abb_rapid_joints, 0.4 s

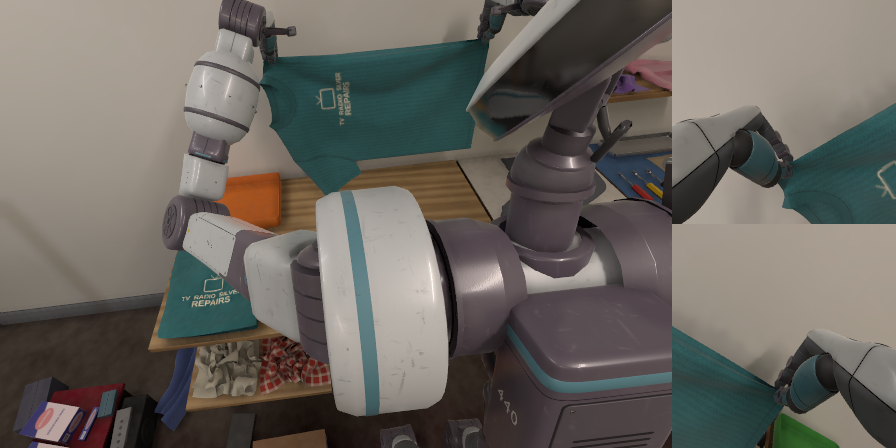R joints 129 55 -104 101 48 -51 64, 871 -275 1317, 47 0 -88, 88 1 47, 0, tips 22 43 154, 30 63 155, 5 62 154. L joints 75 40 -21 100 34 -76 23, 867 339 1319, 48 0 -88, -88 1 -48, 0, tips 22 -47 154, 30 -65 156, 4 -59 153. Torso joints 518. Base. Camera -175 224 1660, 71 -2 -71, -9 -99 -6
T_ROB_R: MoveAbsJ [129.4,54.8,-103.7,100.8,48.1,-50.8,64.1], vmax, fine, tool0;
T_ROB_R: g_MoveTo 0.0;
T_ROB_R: Set_thumb [21.8,43.4,153.9];
T_ROB_R: Set_index [29.8,62.7,155.0];
T_ROB_R: Set_middle [5.4,62.1,154.2];
T_ROB_L: MoveAbsJ [74.6,40.0,-21.4,99.6,34.0,-76.2,22.6], vmax, fine, tool0;
T_ROB_L: g_MoveTo 0.0;
T_ROB_L: Set_thumb [21.9,-46.9,153.6];
T_ROB_L: Set_index [30.2,-65.0,155.6];
T_ROB_L: Set_middle [3.8,-58.8,153.2];
Set_torso [518.1];
Set_base [0.0,0.0,0.0];

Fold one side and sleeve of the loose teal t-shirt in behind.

T_ROB_R: MoveAbsJ [127.8,56.5,-103.3,103.7,45.0,-51.3,66.2], vmax, fine, tool0;
T_ROB_R: Set_thumb [26.7,85.4,134.5];
T_ROB_R: Set_index [28.1,34.9,141.0];
T_ROB_R: Set_middle [6.9,49.9,147.2];
T_ROB_L: MoveAbsJ [71.6,40.9,-20.7,102.1,33.3,-75.7,23.9], vmax, fine, tool0;
T_ROB_L: Set_thumb [26.8,-86.6,134.5];
T_ROB_L: Set_index [28.0,-35.9,141.4];
T_ROB_L: Set_middle [6.7,-48.2,147.0];
Set_base [0.0,0.1,0.0];
